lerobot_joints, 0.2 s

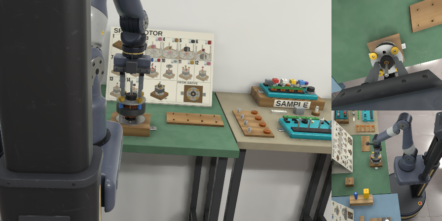R joints 24 22 119 0 39 -22, 332 -122 122, 0 0 -100, -4 -100 0, 43. Torso joints 521. Base. Camera -681 -148 491, 92 -8 -38, -6 -100 7
{"j1.pos": 24.4, "j2.pos": 22.1, "j3.pos": 118.7, "j4.pos": 0.3, "j5.pos": 39.3, "j6.pos": -22.5, "grip.pos": 39, "t1.pos": 521.3, "forward.pos": 0.0, "left.pos": 0.0, "turn_left.pos": 0.0}

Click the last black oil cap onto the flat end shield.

{"j1.pos": 24.3, "j2.pos": 20.8, "j3.pos": 118.3, "j4.pos": 0.3, "j5.pos": 40.9, "j6.pos": -22.4, "grip.pos": 39, "t1.pos": 521.3, "forward.pos": 0.0, "left.pos": 0.0, "turn_left.pos": 0.0}
